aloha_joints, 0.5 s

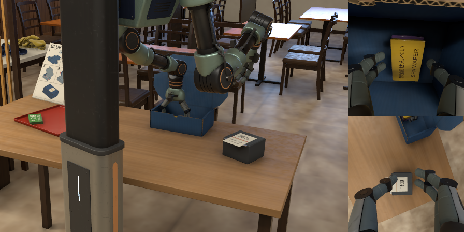R joints 7 7 114 30 -112 15, 447 -184 287, 9 35 -93, 100 -4 8, 33, tips 0 -26 146, 12 25 147, -12 25 147. L joints 25 -8 43 -8 -68 -68, 514 157 31, 0 0 -100, -28 96 0, 81, tips 0 50 146, 12 -48 146, -12 -48 147. Torso joints 935. Base. Camera -994 -1011 715, 74 58 -33, 62 -78 3
[0.432, -0.141, 0.759, -0.137, -1.193, -1.178, 0.64, 0.000, 0.050, 0.146, 0.012, -0.048, 0.146, -0.012, -0.048, 0.147, 0.117, 0.124, 1.990, 0.522, -1.960, 0.259, 0.26, 0.000, -0.026, 0.146, 0.012, 0.025, 0.147, -0.012, 0.025, 0.147, 0.935, 0.000, 0.000, 0.000]

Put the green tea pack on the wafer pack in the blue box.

[0.344, -0.129, 1.041, -0.061, -1.388, -1.233, 0.65, 0.000, 0.050, 0.146, 0.012, -0.049, 0.146, -0.012, -0.049, 0.147, 0.116, 0.124, 1.991, 0.522, -1.960, 0.259, 0.27, 0.000, -0.026, 0.146, 0.012, 0.025, 0.147, -0.012, 0.025, 0.147, 0.935, 0.000, 0.000, 0.000]
